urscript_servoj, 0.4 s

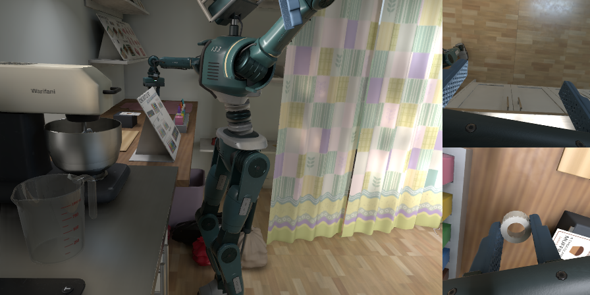R joints 108 111 -107 102 -96 90 -110, 256 -588 1029, 1 1 -100, 98 19 1, 32. L joints 27 141 -27 80 -63 116 -59, 143 607 1383, -29 13 -95, 42 91 0, 110. Torso joints 495. Base. Camera 533 1240 1321, -34 -89 -30, -94 34 5
servoj([1.8792, 1.9453, -1.8692, 1.7793, -1.6752, 1.5741, -1.9121]) # right
rq_move(180) # right
servoj([0.4725, 2.4625, -0.4785, 1.4001, -1.1050, 2.0171, -1.0292]) # left
rq_move(0) # left
set_torso([0.495])
set_base([0.000, 0.000, 0.0000])

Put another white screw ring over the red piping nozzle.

servoj([1.8402, 2.2304, -1.7324, 1.8813, -1.7052, 1.6617, -2.4037]) # right
rq_move(205) # right
servoj([0.4714, 2.4627, -0.4776, 1.3988, -1.1049, 2.0178, -1.0299]) # left
